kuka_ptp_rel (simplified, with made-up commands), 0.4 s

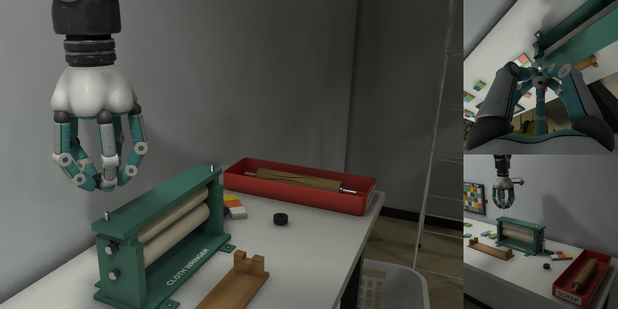R joints -10 52 69 0 59 -169, 719 113 197, -1 0 -100, -100 2 1, 23, tips 0 -20 145, 18 -6 145, 12 15 146, -12 15 146, -19 -7 145. Torso joints 793. Camera 327 531 409, 41 -85 -32, -90 -44 0

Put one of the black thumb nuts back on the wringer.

PTP_REL {A1 -0.14, A2 2.13, A3 -0.49, A4 -0.04, A5 -1.58, A6 -0.71}
GRIP(8.3)
SET_thumb({thumb_x 0.0, thumb_y -4.6, thumb_z 2.7})
SET_index({index_x 5.7, index_y -3.1, index_z 3.8})
SET_middle({middle_x 3.8, middle_y 5.2, middle_z 4.0})
SET_ring({ring_x -3.0, ring_y 5.1, ring_z 4.0})
SET_little({little_x -6.1, little_y -1.7, little_z 4.0})
